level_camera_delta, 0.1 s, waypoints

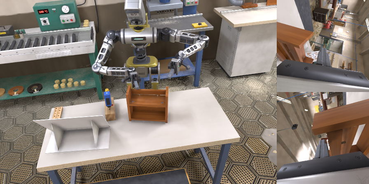R -73 954 1274, 21 0 -98, 0 100 0, 0. L 150 860 1250, -47 24 -85, -12 -97 -21, 0. Base. Camera 1194, -4 62 79, 100 7 0

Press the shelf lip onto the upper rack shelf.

R500500500500502500500 L455546517485503508500 B500500500
